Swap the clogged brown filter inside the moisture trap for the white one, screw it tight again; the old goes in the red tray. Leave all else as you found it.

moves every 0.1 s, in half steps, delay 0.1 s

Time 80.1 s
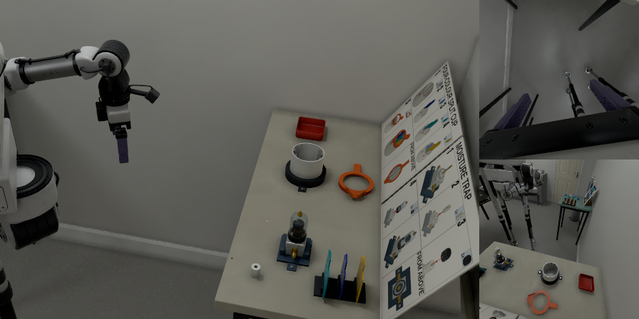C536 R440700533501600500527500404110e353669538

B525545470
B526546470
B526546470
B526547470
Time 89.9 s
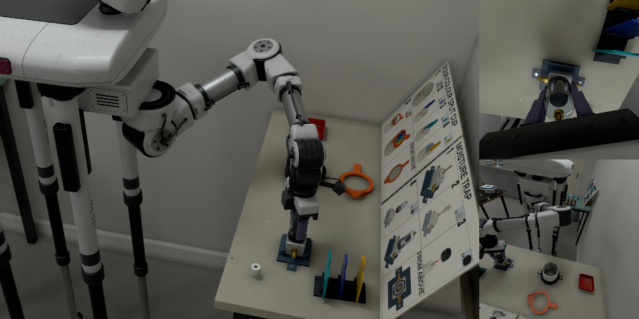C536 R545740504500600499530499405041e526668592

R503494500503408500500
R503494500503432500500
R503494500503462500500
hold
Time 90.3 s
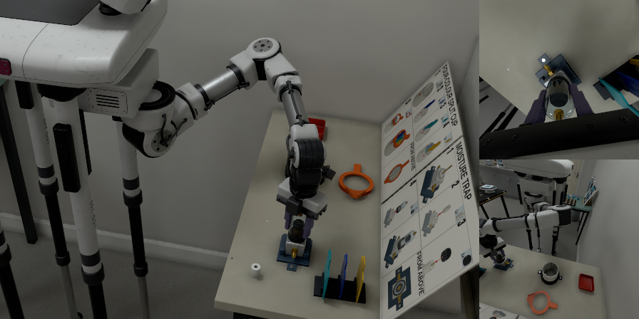C536 R545740504500600499579499439041e526667591

hold
hold
R500500500500500500500
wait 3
R501498502500502500514
R501496502503506500500
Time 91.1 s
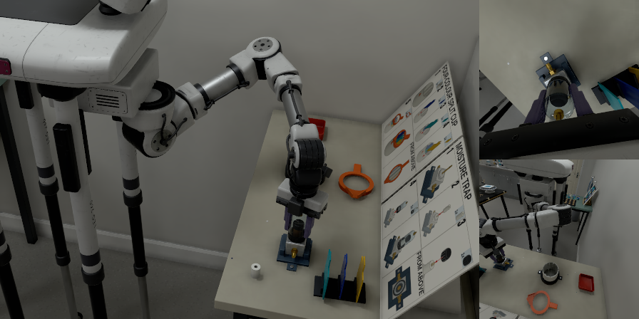C536 R545740504500600499586500449041e526667591

R501496502503526500500
R501496502500550500500
R501500502501578502500e505520504
R500500500501602502500
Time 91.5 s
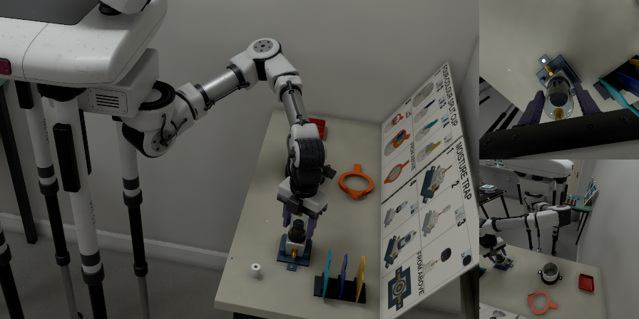C536 R546739504500600500575500434055e526669592

R500500500500614500500e507526503
R500500500500616500500
R500500500500614500500
R500500500501614502500e506524501
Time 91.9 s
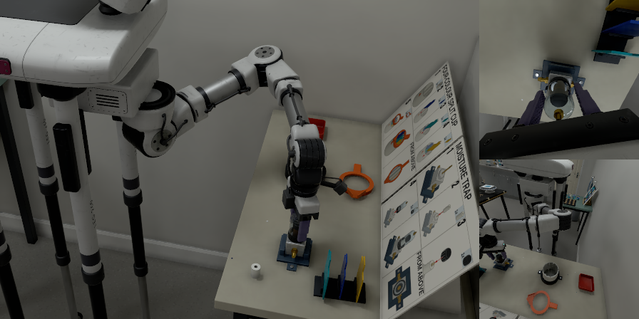C536 R546739504500600500518500402055e527674592

R500502500501616502500
R500500500500616500500e504522499
R500500500498616501500
R500500500501616502500e504520502
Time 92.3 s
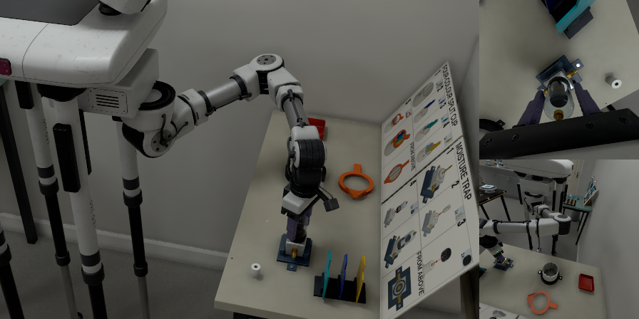C536 R546739504500600500440500420055e529680593

R500502500501616502500
R500500500500616500500e503518500
R500500500498614501500
R500500500500614500500e503518498
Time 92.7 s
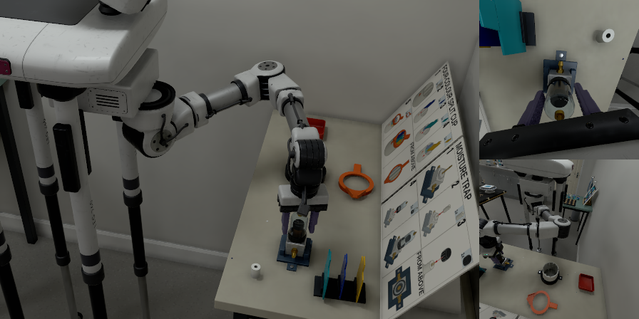C536 R546739504500600500400500501055e529685593

R500502500500616500500
R500502500500616500500e502514499
R500500500501616502500
R500500500501616502500e503514498
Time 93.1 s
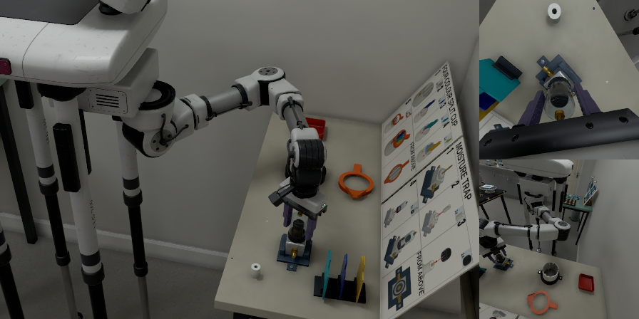C536 R546739504500600500433500574055e530689593

R500500500498616501500
R500500500498614501500e500510500
R500500500500614500500
R500500500500612500460
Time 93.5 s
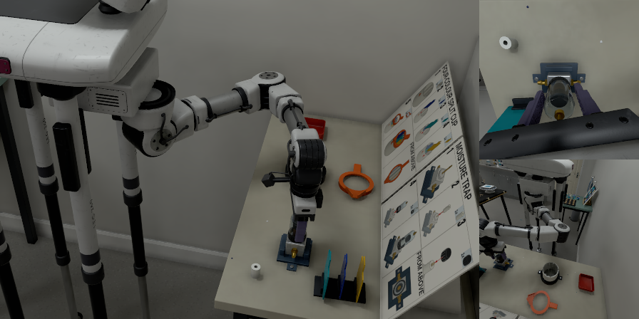C536 R546739504500600500500500600055e530692592

R500502500501594502460e502508499
R500502500501564502460
R500500500500514500500
R500498500499466498460
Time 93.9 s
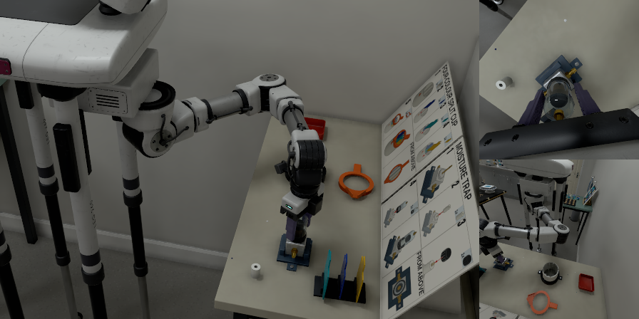C536 R546740504500600500566500575055e531693592

R500498500499422498490e498492501
R500498500499396498490
R500498500500386497490e498482501
R500498500500384497500
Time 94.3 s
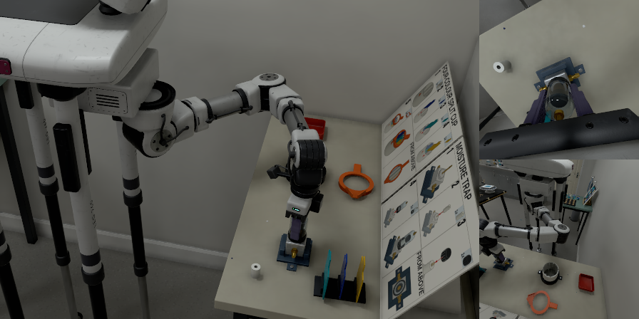C536 R546740504500600500539500592041e530693592

R500496500500384497500e497476502
R500496500500384497500
R500494500503384498500e498476501
R500494500503384498500
